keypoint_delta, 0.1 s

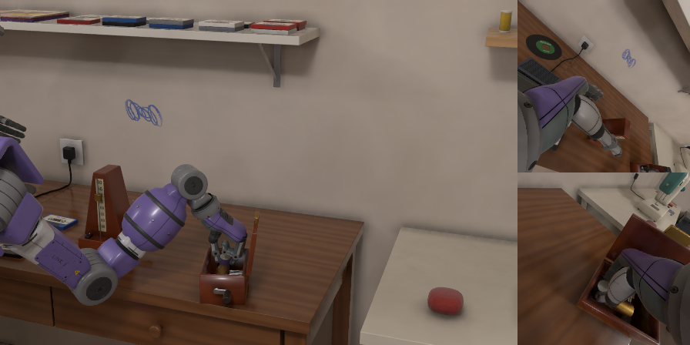R -71 684 1469, -15 98 15, 99 14 2, 7, tips 15 32 124, 15 63 125, 6 43 71, -10 40 63. L -598 418 1652, 94 32 -10, 5 -41 -91, 96, tips 15 12 123, 21 -106 124, 4 -106 125, -13 -107 122. Camera 737, 0 31 95, 100 -1 0

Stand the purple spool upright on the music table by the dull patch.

R500500500507501500494499500t501515496i502486496m500500497r500500497 L500500500
